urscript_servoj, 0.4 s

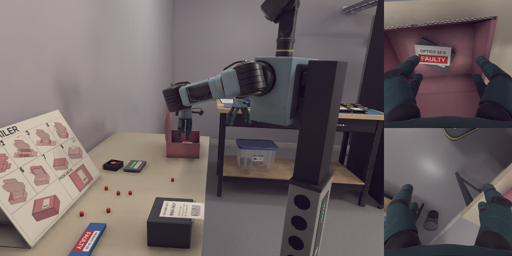R joints 26 69 -31 127 73 -98 -22, 373 -290 132, 0 0 -100, 37 93 0, 112, tips 19 -67 131, 19 66 131, -19 66 131, -19 -66 131. L joints 71 15 -80 79 71 -91 3, 500 26 101, 0 0 -100, -52 85 0, 94, tips 19 55 132, 19 -55 132, -19 -56 132, -19 55 132. Torso joints 770. Base. Camera -307 996 464, 60 -76 -25, -78 -62 3
servoj([0.4522, 1.2101, -0.5486, 2.2206, 1.2669, -1.7061, -0.3864]) # right
rq_move(0) # right
set_thumb([0.019, -0.067, 0.131]) # right
set_index([0.019, 0.066, 0.131]) # right
set_middle([-0.019, 0.066, 0.131]) # right
set_ring([-0.019, -0.066, 0.131]) # right
servoj([1.2419, 0.2697, -1.3916, 1.3734, 1.2455, -1.5927, 0.0531]) # left
rq_move(41) # left
set_thumb([0.019, 0.055, 0.132]) # left
set_index([0.019, -0.055, 0.132]) # left
set_middle([-0.019, -0.056, 0.132]) # left
set_ring([-0.019, 0.055, 0.132]) # left
set_torso([0.770])
set_base([0.000, 0.000, 0.0000])

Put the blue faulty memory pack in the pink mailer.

servoj([0.4518, 1.2113, -0.5483, 2.2202, 1.2665, -1.7055, -0.3873]) # right
rq_move(1) # right
set_middle([-0.019, 0.065, 0.131]) # right
servoj([1.1662, 0.6853, -1.3083, 1.8327, 1.3153, -1.6796, 0.3120]) # left
rq_move(48) # left
set_thumb([0.019, 0.054, 0.132]) # left
set_index([0.019, -0.054, 0.131]) # left
set_middle([-0.019, -0.054, 0.132]) # left
set_ring([-0.019, 0.054, 0.131]) # left
